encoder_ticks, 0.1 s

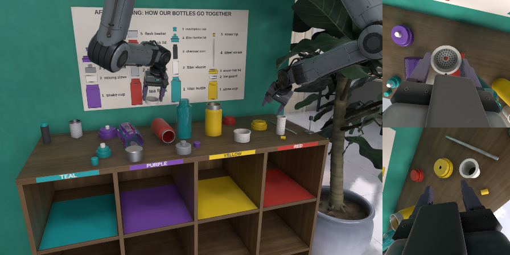R joints -37 20 -4 111 7 -35 64, 336 -336 1037, 64 -11 -76, -62 -66 -42, 63. L joints 14 20 -36 91 -19 -76 57, 515 169 1076, 38 14 -91, 5 -99 -13, 66. Torso joints 768. Base. Camera -744 362 1354, 91 -27 -32, -29 -96 0
1626,2273,2006,3306,2123,1653,2781,63,2206,2279,1642,3081,1829,1188,2695,66,768,0,0,2048

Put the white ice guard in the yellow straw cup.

1643,2354,1971,3306,2169,1548,2622,63,2249,2235,1583,3064,1807,1165,2665,56,767,0,0,2048
